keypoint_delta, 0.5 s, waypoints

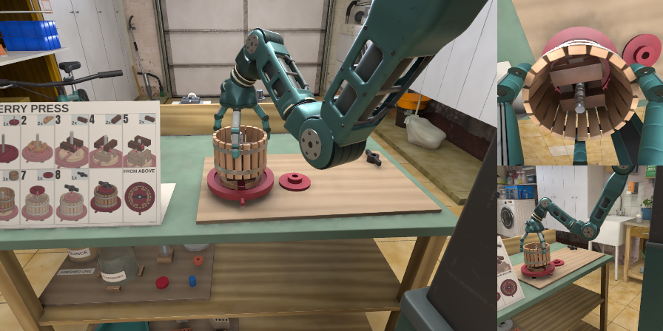R -24 300 705, 0 100 0, 81 0 -59, 138, tips 0 -78 154, 67 39 153, -67 39 153. Base. Camera 458, 0 47 88, 100 0 0

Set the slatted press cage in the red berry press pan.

R500535499511500491487501509t500516504i475485504m524487504 B500500500
